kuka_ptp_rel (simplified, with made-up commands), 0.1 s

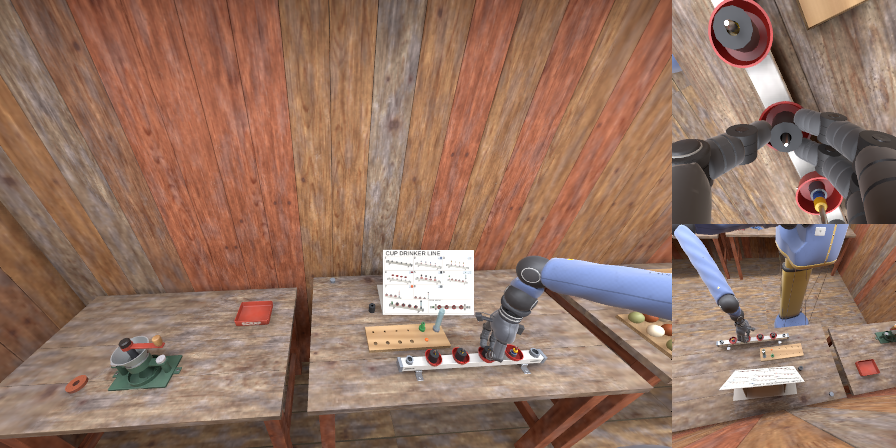R joints 59 90 -84 110 -66 -8 147, 478 -669 99, 0 2 -100, 79 -62 -1, 19, tips 0 -22 176, 15 19 177, -15 21 178. Torso joints 895. Base. Camera 142 -32 887, 85 -20 -49, -23 -97 -1

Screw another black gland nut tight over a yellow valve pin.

PTP_REL {A1 -0.19, A2 -0.11, A3 0.24, A4 0.05, A5 -0.22, A6 -0.24, A7 5.30}
GRIP(4.4)
